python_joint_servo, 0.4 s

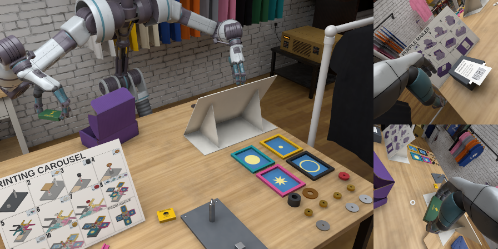R joints 15 65 37 102 83 -91 -31, 529 -656 317, 7 -10 -99, 86 50 2, 85, tips 21 4 153, 30 109 155, 6 109 154. L joints 36 60 -19 126 59 -66 7, 600 278 166, 13 0 -99, -82 57 -10, 85, tips 22 -6 154, 30 -111 154, 6 -111 154. Torso joints 520. Base. Camera 1681 -1002 907, -65 55 -52, 67 74 -4
right.servo_j([0.268, 1.128, 0.643, 1.789, 1.448, -1.588, -0.542])
right.gripper.move(0.085)
right.move_thumb(0.021, 0.004, 0.153)
right.move_index(0.030, 0.109, 0.155)
right.move_middle(0.006, 0.109, 0.154)
left.servo_j([0.634, 1.055, -0.327, 2.203, 1.030, -1.155, 0.125])
left.gripper.move(0.085)
left.move_thumb(0.022, -0.006, 0.154)
left.move_index(0.030, -0.111, 0.154)
left.move_middle(0.006, -0.111, 0.154)
torso.move(0.520)
base.move(0.000, 0.000, 0.000)

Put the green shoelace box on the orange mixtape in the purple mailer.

right.servo_j([0.122, 0.951, 0.820, 1.916, 1.495, -1.720, -0.748])
right.gripper.move(0.071)
right.move_thumb(0.021, 0.012, 0.153)
right.move_index(0.030, 0.104, 0.155)
right.move_middle(0.006, 0.106, 0.154)
left.servo_j([0.635, 1.055, -0.328, 2.204, 1.028, -1.157, 0.125])
left.move_middle(0.006, -0.110, 0.154)
